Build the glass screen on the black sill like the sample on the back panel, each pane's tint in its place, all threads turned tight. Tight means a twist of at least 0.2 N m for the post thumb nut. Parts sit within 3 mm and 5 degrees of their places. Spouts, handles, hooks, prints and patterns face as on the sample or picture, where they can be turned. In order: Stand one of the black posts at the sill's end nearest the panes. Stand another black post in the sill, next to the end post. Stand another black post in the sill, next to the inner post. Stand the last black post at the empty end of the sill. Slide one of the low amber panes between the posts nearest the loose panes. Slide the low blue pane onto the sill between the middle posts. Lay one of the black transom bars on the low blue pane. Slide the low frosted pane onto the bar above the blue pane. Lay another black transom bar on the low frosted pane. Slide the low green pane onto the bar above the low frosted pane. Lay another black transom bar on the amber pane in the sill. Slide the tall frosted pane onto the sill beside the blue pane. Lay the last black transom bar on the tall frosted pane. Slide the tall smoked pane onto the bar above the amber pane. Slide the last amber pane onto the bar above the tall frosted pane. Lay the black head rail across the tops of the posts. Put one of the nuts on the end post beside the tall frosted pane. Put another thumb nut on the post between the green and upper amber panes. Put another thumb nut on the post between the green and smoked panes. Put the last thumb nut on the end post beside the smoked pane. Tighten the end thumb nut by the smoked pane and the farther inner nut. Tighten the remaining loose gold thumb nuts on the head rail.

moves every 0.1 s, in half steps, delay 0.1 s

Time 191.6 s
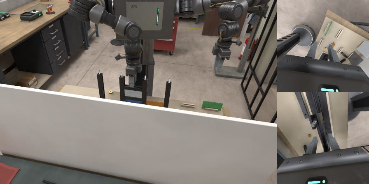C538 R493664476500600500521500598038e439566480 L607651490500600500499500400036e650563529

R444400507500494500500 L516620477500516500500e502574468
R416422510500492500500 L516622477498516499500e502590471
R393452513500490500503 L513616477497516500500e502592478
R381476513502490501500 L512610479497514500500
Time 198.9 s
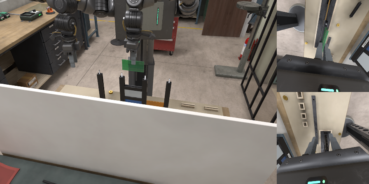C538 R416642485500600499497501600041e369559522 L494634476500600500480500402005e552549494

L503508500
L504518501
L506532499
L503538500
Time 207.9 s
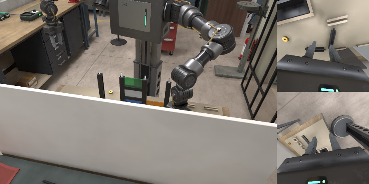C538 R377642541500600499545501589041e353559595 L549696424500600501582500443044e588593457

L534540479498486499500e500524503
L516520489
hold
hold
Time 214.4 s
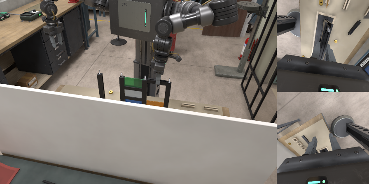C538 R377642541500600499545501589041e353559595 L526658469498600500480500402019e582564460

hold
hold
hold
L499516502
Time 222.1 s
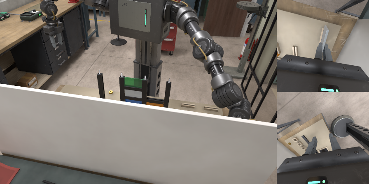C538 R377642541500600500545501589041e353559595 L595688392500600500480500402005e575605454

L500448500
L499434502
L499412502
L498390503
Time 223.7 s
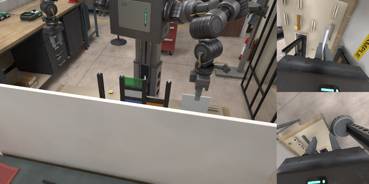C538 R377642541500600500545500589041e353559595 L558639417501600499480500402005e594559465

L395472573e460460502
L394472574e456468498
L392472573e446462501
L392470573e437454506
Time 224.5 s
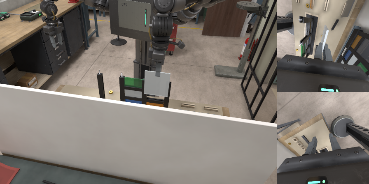C538 R377642541500600500545501590041e353559595 L519628444500600500480500402005e575544467

L395472573e417474509
L395472573e415476512
L395472573e411476517
L398472572e408478520
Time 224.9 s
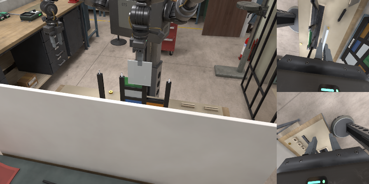C538 R377642541500600500545500589041e353559595 L499622457500600500480500402005e559539469

L398474572e406480526
L396478571e404484529
L400484569e406490533
L407488564e410494534
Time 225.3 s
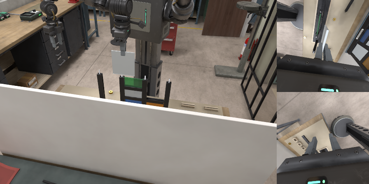C538 R377642541500600500545501589041e353559595 L480618471500600500480500402005e541535473

L427492552e429498529
L449494536e451498520
L475498519
hold
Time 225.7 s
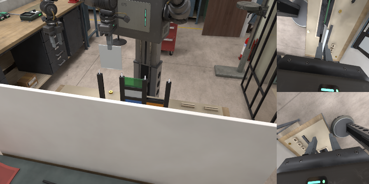C538 R377642541500600499545501589041e353559595 L465616481501600500480500402005e527534479

hold
hold
hold
L500508500
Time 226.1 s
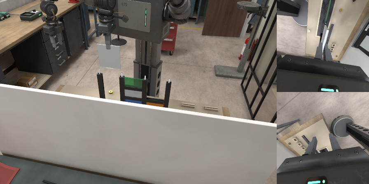C538 R377642541500600500545501590041e353559595 L464616482500600500480500402005e526534479

L500518500
L503532500
L503538500
L501538498
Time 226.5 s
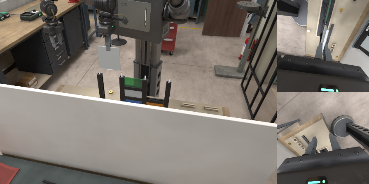C538 R377642541500600499545501589041e353559595 L464619482500600500480500402005e525536478

L500534500
L502528501
L500524503
L502522501
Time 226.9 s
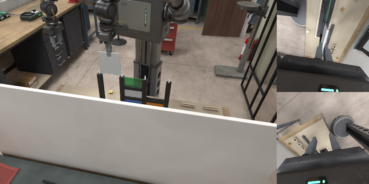C538 R377642541500600500545501589041e353559595 L464627482500600500480500402005e524540475

L500520500
hold
hold
L502498501
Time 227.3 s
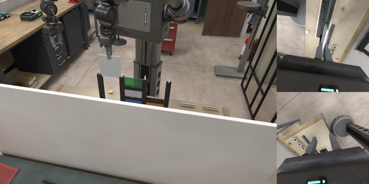C538 R377642541500600499545501589041e353559595 L464630482500600500480500402005e523543474

hold
hold
hold
L500518500
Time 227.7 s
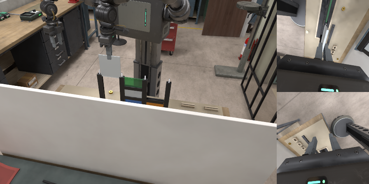C538 R377642541500600499545501589041e353559595 L464630482500600500480500402005e523543474

L500538500e492520491
L502566501e485538483
L500582500e482548481
L500598500e477562477
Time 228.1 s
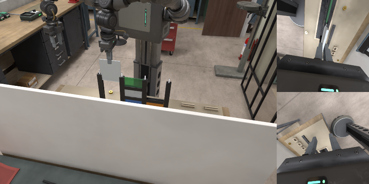C538 R377642541500600499545501589041e353559595 L464639482500600500480500402005e522546472

L500600500e479564478
L502598501
L502598501
L502594501
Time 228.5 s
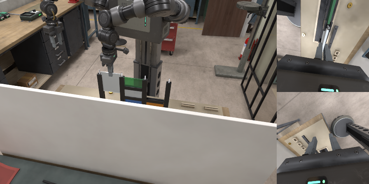C538 R377642541500600499545501589041e353559595 L464658482500600500480500402005e517559468

L500588500
L502568501
L500548500
L500530500
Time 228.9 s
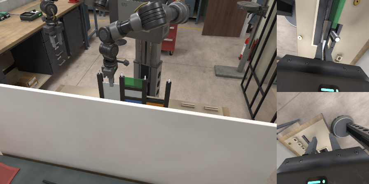C538 R377642541500600500545501589041e353559595 L464674482500600500480500402005e514572465

L502520501e494510501
L502510501
hold
hold
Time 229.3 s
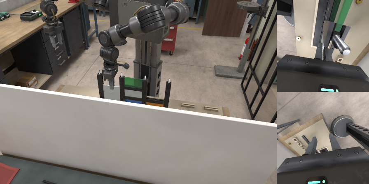C538 R377642541500600499545501589041e353559595 L464678482500600500480500402005e513575465

hold
L500502500500500500519
hold
hold
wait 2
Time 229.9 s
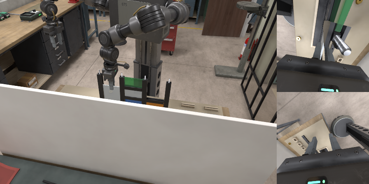C538 R377642541500600499545501589041e353559595 L464678482500600500480500402021e513575465

hold
L502496501
L502480501
L501458498
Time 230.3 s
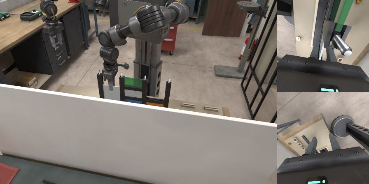C538 R377642541500600499545501589041e353559595 L464678482500600500480500402024e513575465

L504426495
L510400490500500500519
L518384484500502500500e544412509
L529384472500504500500e554412509
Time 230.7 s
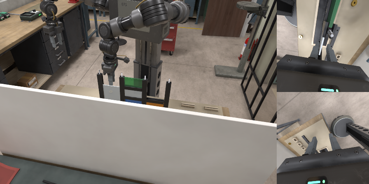C538 R377642541500600500545500589041e353559595 L464666481500600500480500402028e516566466

L547402453500506500500
L564430434500506500500
L578476419500508500500
L585514414501508498500
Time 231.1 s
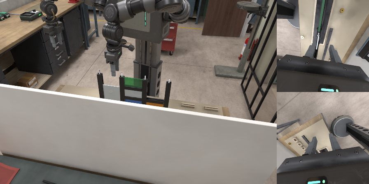C538 R377642541500600499545501589041e353559595 L472647473499600499477499403043e529553466

L582548417501508498500e571526471
L577564421500508500500
L573574425498508499500
L570578430498508499500
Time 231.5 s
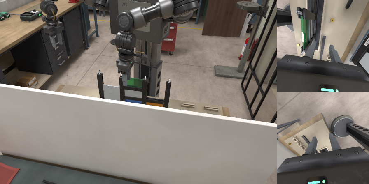C538 R377642541500600500545501590041e353559595 L488653457500600500472500404043e544556460

L570580430498506499500
L569582432500506500500e552572475
L570584430500508500500e553576478
L570584430499508502500e552580482
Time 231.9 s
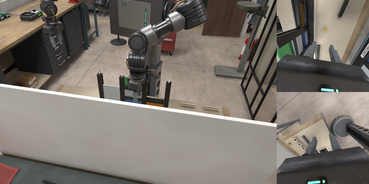C538 R377642541500600499545501589041e353559595 L501668444500600500467500406043e553568455

L568582429499508502500e543574488
L568582429498506499500e540574491
L570582430498506499500e533572493
L569582432498506499500
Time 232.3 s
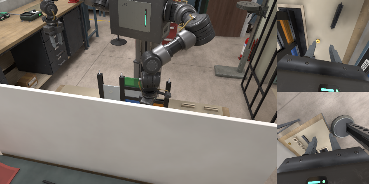C538 R377642541500600499545501589041e353559595 L514684430500600500462500407043e562583453

L564578434499508502500
L559574437e507562501
L548558451499504502500e504552501
L534540466498504499500e499542502
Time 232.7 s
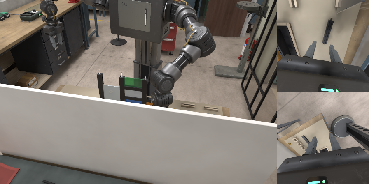C538 R377642541500600499545501589041e353559595 L527699418500600500458500409043e565595452

L516518482e499522502
Le499506502
hold
hold
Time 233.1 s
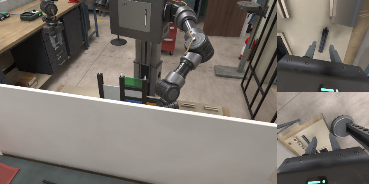C538 R377642541500600499545501589041e353559595 L531705413500600500457500410043e564600453

hold
L498514499
L498530499
L499544502
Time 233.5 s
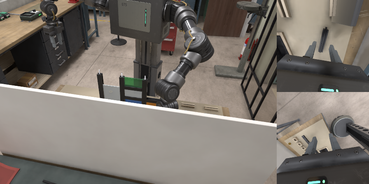C538 R377642541500600499545501589041e353559595 L531705413500600500457500410043e564600452

L499548502
L498542499
L500532500
hold
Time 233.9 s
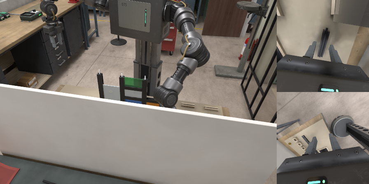C538 R377642541500600499545501589041e353559595 L531714413500600500457500410043e561607453

hold
L500500500
L500500500500500500460
L500500500500500500460
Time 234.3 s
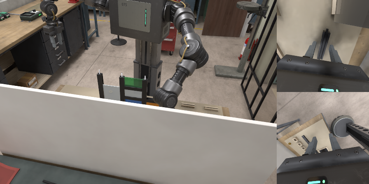C538 R377642541500600499545501589041e353559595 L531716413500600500457500410043e560608453

L500500500500500500460
L500500500500500500464
hold
hold
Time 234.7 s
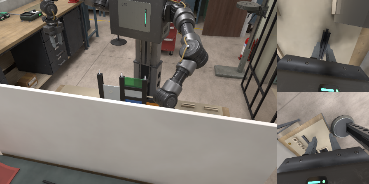C538 R377642541500600499545501589041e353559595 L531716413500600500457500410019e560609453

L500496500
L499482502
L494462505
L478436521499498502500
L464420540502496501500
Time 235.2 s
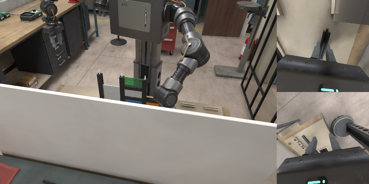C538 R377642541500600500545500589041e353559595 L530711414500600500457500410019e561606453

L447412555502494501500
L438414563503492500500
L434418568501492498500
L433418570501494498500
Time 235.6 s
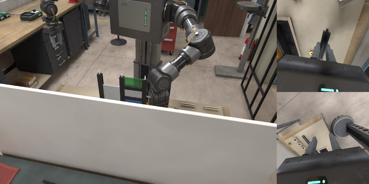C538 R377642541500600500545501589041e353559595 L520695424500600500461500408019e565596452

L433418570500494500500
L433420570502494501500
L433420570502492501500e465446503
L430420570502492501500e449434506
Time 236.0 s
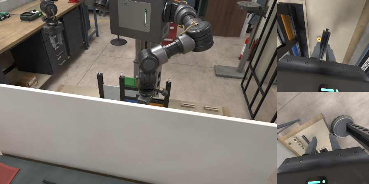C538 R377642541500600500545500589041e353559595 L508680437500600500465499407019e562587452

L430418570501492498500e444428510
L432418571501494498500e441426514
L432418571501494498500e441424520
L433420570500494500500e442430523
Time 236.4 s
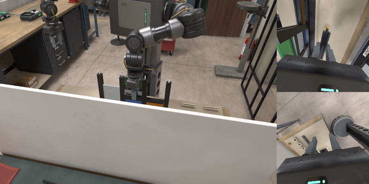C538 R377642541500600500545500589041e353559595 L495665450500600500469500405019e552575454

L433422570502492501500e439430529
L432422571502492501500e437426535
L431430573500492500500e433436537
L427442577500494500500e429456536
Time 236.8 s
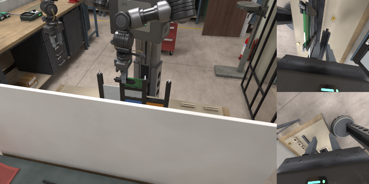C538 R377642541500600500545501590041e353559595 L482650463500600500474500403019e541560459

L424462578500492500500e426476533
L425482576502492501500e424490532
L440494560
L458498544502496501500
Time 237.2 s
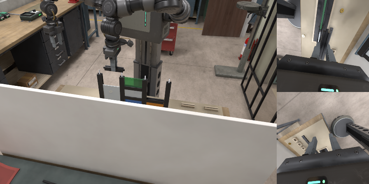C538 R377642541500600500545501589041e353559595 L468643478500600500479500402019e527554466

L478500521
hold
hold
hold
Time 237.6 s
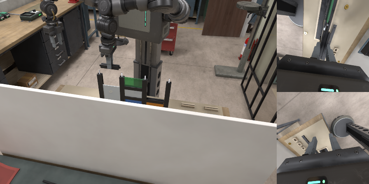C538 R377642541500600499545501590041e353559595 L463643482500600500480500402019e521555468

hold
L500504500499500502500
L500510500499500504500
L500516500502500507500
L500518500504500508500
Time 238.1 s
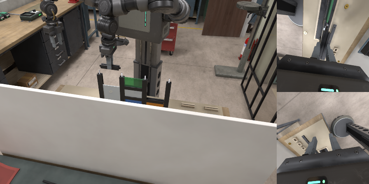C538 R377642541500600499545501589041e353559595 L463644482499600500480499402019e521555468

L501524498503500510500
L500530500503500512500
L500532500501500511500
L502532501501500508500
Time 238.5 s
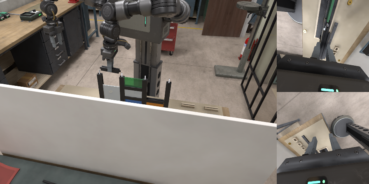C538 R377642541500600499545501589041e353559595 L463648482492600502480500402019e525560465

L500524500
L502520501
L503512500
L504508501
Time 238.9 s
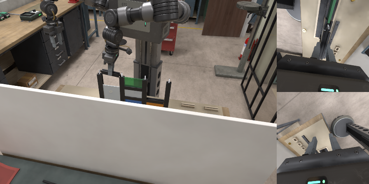C538 R377642541500600499545501589041e353559595 L463654482489599502480500402019e526564462

L503508500
L503510500500500497500
L500512500499500492500
L499512502497500488500
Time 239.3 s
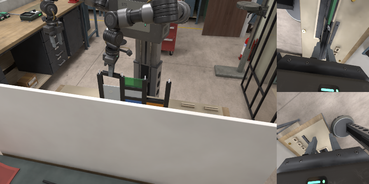C538 R377642541500600499545501589041e353559595 L464656482489599502480500402019e526565462

L497512500497500485500
L497510500497500485500
L497506500497500490500
hold
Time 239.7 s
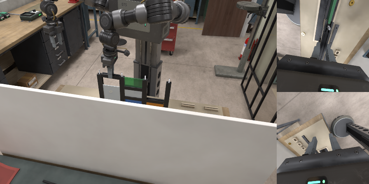C538 R377642541500600499545501589041e353559595 L464658482498600500480500402019e519566465

L503500500498500499500
L503498500
hold
L500508500
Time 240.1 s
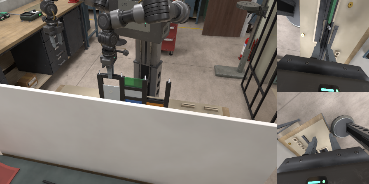C538 R377642541500600500545501590041e353559595 L464658482500600499480499402019e517565466

L500524500
L500544500e490526497
L500556500e488534496
L500558500e488538496
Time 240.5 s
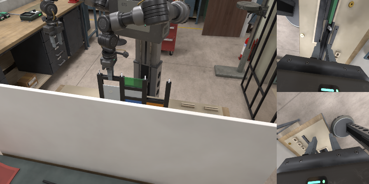C538 R377642541500600499545501589041e353559595 L463662482501600499480499402019e516568465

L502546501e494532495
L500532500
L502520501
L502514501
